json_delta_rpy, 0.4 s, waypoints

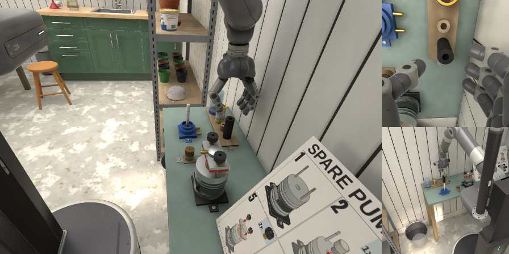R 681 65 146, 8 0 -100, 99 -8 8, 58, tips 0 -42 176, 30 40 178, 0 40 178, -30 40 178. Base. Camera 394 -486 481, 21 78 -59, 97 -22 6

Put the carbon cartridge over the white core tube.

{"arm": {"position": {"x": 4.5, "y": -1.6, "z": 0.0}, "rotation": {"roll": 0.0, "pitch": -0.5, "yaw": 0.0}, "thumb": {"thumb_x": 0.0, "thumb_y": -0.8, "thumb_z": 0.1}, "index": {"index_x": 0.0, "index_y": -0.4, "index_z": -0.1}, "middle": {"middle_x": 0.0, "middle_y": 0.1, "middle_z": -0.1}, "ring": {"ring_x": 0.0, "ring_y": -0.4, "ring_z": -0.1}}, "base": {"forward": 0.1, "left": 0.0, "turn_left": 0.0}}
